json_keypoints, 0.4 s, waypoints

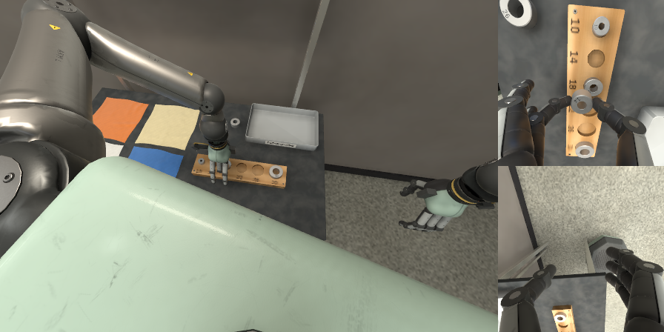R 416 -361 193, -1 0 -100, -97 -24 1, 77, tips 0 -48 145, 23 46 147, 0 47 147, -23 46 147. L 376 244 93, 0 0 -100, 97 23 0, 28, tips 0 25 145, 23 -77 145, 0 -20 147, -23 -78 145. Base. Camera 112 24 736, 41 17 -90, 39 -92 0
{"right": {"points": [417.1, -361.6, 312.7, 463.2, -349.5, 192.4, 369.2, -372.6, 193.0], "thumb": [0.0, -47.9, 144.7], "index": [23.0, 46.4, 146.8], "middle": [0.0, 46.6, 146.5], "ring": [-23.0, 45.9, 146.6]}, "left": {"points": [375.0, 243.6, 213.0, 398.8, 249.5, 93.1, 352.3, 238.3, 92.8], "thumb": [0.0, 25.0, 144.8], "index": [23.0, -77.5, 145.3], "middle": [0.0, -20.5, 146.6], "ring": [-23.0, -77.6, 145.1]}, "base": [0.0, 0.0, 0.000]}

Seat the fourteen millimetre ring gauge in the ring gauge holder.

{"right": {"points": [417.1, -361.3, 312.9, 463.2, -349.4, 192.6, 369.3, -372.6, 193.2], "thumb": [0.0, -47.5, 144.8], "index": [23.0, 46.9, 146.9], "middle": [0.0, 46.2, 146.5], "ring": [-23.0, 46.3, 146.6]}, "left": {"points": [382.6, 297.2, 207.6, 399.0, 301.8, 87.7, 367.1, 294.1, 87.6], "thumb": [0.0, 9.3, 139.9], "index": [23.0, -77.4, 145.3], "middle": [0.0, 3.4, 136.7], "ring": [-23.0, -77.7, 145.0]}}
